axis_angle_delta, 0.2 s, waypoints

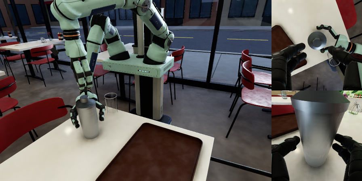R 734 114 833, 65 68 -34, 72 -69 0, 95, tips 0 -59 176, 15 58 178, -15 58 178. L 739 120 1039, 0 0 -100, -44 -90 0, 63, tips 0 44 177, 15 -42 178, -15 -42 178. Camera 1180 653 1299, -77 -46 -44, -50 87 -4

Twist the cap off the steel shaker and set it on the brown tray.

right position: 0.0 -0.1 0.2; rotation: -0.93 0.36 0.04 0.8; gripper: 8.5; thumb: 0.0 0.6 0.0; index: 0.0 -0.6 0.0; middle: 0.0 -0.5 0.0
left position: -0.1 0.0 -1.2; rotation: -0.13 -0.99 -0.01 0.9; gripper: 5.4; thumb: 0.0 -0.5 0.0; index: 0.0 0.5 0.0; middle: 0.0 0.5 0.0
